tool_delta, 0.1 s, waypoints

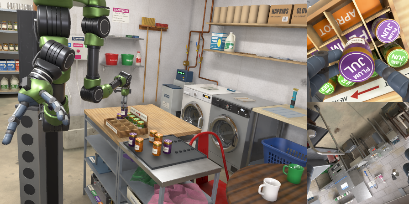R -265 245 607, 30 57 -76, 90 -43 4, 126, tips 0 -75 146, 12 74 147, -12 74 147. L -166 538 1875, 1 100 -2, 4 2 100, 42, tips 0 29 145, 12 -30 146, -12 -30 146. Base. Camera 1549, 2 25 97, 100 -8 0

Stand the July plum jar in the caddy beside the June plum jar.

R500500500501501500500 L500500506500501501485t500486496i500513497m500511497 B500500500
